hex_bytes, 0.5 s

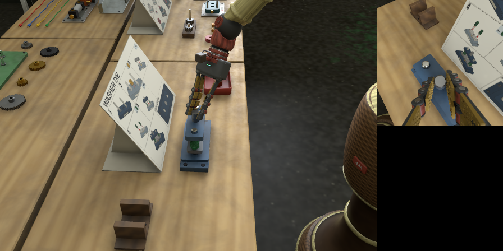R 1 728 942, -37 83 -42, -76 -1 65, 24. Camera 874, -2 64 77, 100 3 0

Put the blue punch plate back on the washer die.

7EE80382F7FB7ED7F8A63
